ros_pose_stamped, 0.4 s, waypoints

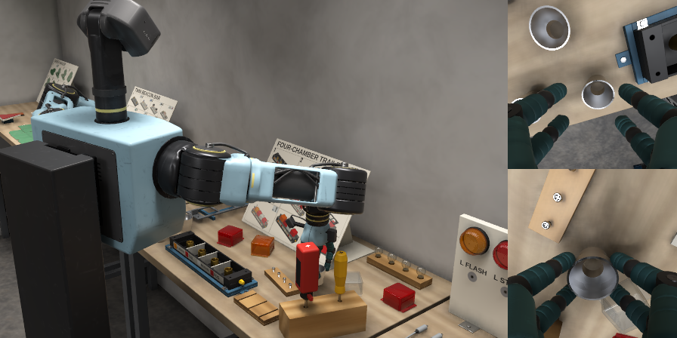R 504 -203 922, 0 0 -100, 100 8 0, 32, tips 19 -24 131, 19 25 131, -19 25 131, -19 -24 131. L 468 337 966, -1 0 -100, -57 -82 0, 49, tips 19 33 131, 19 -32 131, -19 -32 131, -19 32 131. Base. Camera -641 -935 1666, 73 60 -33, 63 -77 -1
right_pose: {position: {x: 0.5042, y: -0.2033, z: 0.9216}, orientation: {x: 0.678, y: 0.736, z: 0.001, w: 0.001}}
right_gripper: {position: 0.0321}
right_thumb: {thumb_x: 0.0191, thumb_y: -0.0236, thumb_z: 0.1309}
right_index: {index_x: 0.0186, index_y: 0.0246, index_z: 0.1306}
right_middle: {middle_x: -0.0186, middle_y: 0.0247, middle_z: 0.1308}
right_ring: {ring_x: -0.0186, ring_y: -0.0236, ring_z: 0.1308}
left_pose: {position: {x: 0.4675, y: 0.3374, z: 0.9657}, orientation: {x: -0.954, y: 0.299, z: 0.003, w: 0.001}}
left_gripper: {position: 0.0486}
left_thumb: {thumb_x: 0.0186, thumb_y: 0.0325, thumb_z: 0.1309}
left_index: {index_x: 0.0186, index_y: -0.0322, index_z: 0.1311}
left_middle: {middle_x: -0.0186, middle_y: -0.0323, middle_z: 0.1310}
left_ring: {ring_x: -0.0186, ring_y: 0.0321, ring_z: 0.1312}
base: {forward: 0.0000, left: 0.0000, turn_left: 0.000}

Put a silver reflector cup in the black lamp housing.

right_pose: {position: {x: 0.4575, y: -0.1161, z: 0.9594}, orientation: {x: 0.728, y: 0.686, z: 0.002, w: -0.002}}
right_gripper: {position: 0.0168}
right_thumb: {thumb_x: 0.0190, thumb_y: -0.0125, thumb_z: 0.1278}
right_index: {index_x: 0.0186, index_y: 0.0096, index_z: 0.1266}
right_middle: {middle_x: -0.0186, middle_y: 0.0087, middle_z: 0.1258}
right_ring: {ring_x: -0.0186, ring_y: -0.0085, ring_z: 0.1258}
left_pose: {position: {x: 0.4672, y: 0.3375, z: 0.9659}, orientation: {x: -0.954, y: 0.299, z: 0.003, w: 0.001}}
left_gripper: {position: 0.0488}
left_thumb: {thumb_x: 0.0186, thumb_y: 0.0327, thumb_z: 0.1310}
left_index: {index_x: 0.0186, index_y: -0.0323, index_z: 0.1310}
left_middle: {middle_x: -0.0186, middle_y: -0.0323, middle_z: 0.1309}
left_ring: {ring_x: -0.0186, ring_y: 0.0319, ring_z: 0.1310}
